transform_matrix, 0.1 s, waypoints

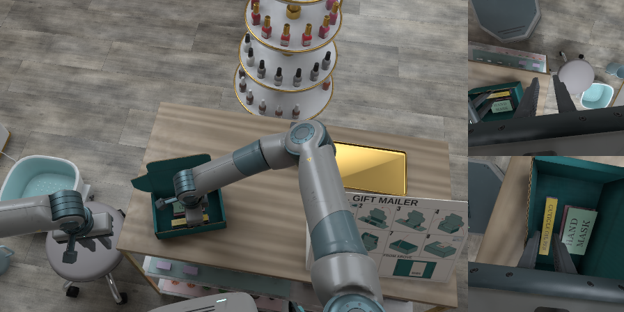R 519 0 32, 0 0 -100, 100 -3 0, 27. L 432 256 215, 0 0 -100, 5 100 0, 30. Base. Camera 34 -37 1339, 46 -8 -88, -20 -98 -1
right matrix: 0.029 1.000 0.005 0.519 1.000 -0.029 0.002 0.000 0.002 0.005 -1.000 0.032; gripper: 0.027
left matrix: -0.999 0.049 0.001 0.432 0.049 0.999 0.003 0.256 0.000 0.003 -1.000 0.215; gripper: 0.030
base: 0.000 0.000 0.000

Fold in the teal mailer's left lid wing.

right matrix: 0.027 1.000 0.002 0.519 1.000 -0.027 -0.002 0.000 -0.002 0.002 -1.000 0.047
left matrix: -0.998 0.055 0.003 0.447 0.055 0.998 -0.005 0.258 -0.003 -0.004 -1.000 0.210; gripper: 0.042
